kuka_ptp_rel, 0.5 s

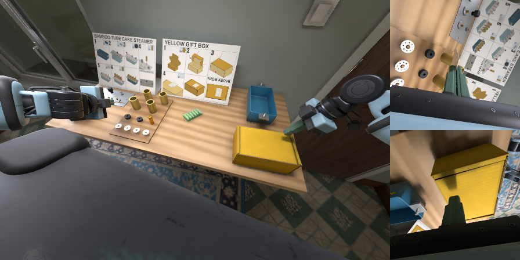R joints 101 39 -77 82 98 -83 -56, 560 -186 128, -4 35 -94, -99 -13 0, 0. L joints 43 108 -47 132 24 -49 4, 427 527 151, 71 35 -61, 57 21 79, 0. Torso joints 454. Base. Camera 155 28 512, 58 23 -78, 37 -93 0

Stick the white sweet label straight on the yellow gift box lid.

R: PTP_REL {A1 -0.06, A2 0.01, A3 0.00, A4 -0.09, A5 0.02, A6 0.02, A7 -0.11}
L: PTP_REL {A1 4.63, A2 -31.42, A3 9.28, A4 6.15, A5 -0.46, A6 -34.08, A7 -16.98}
L: GRIP(0.0)
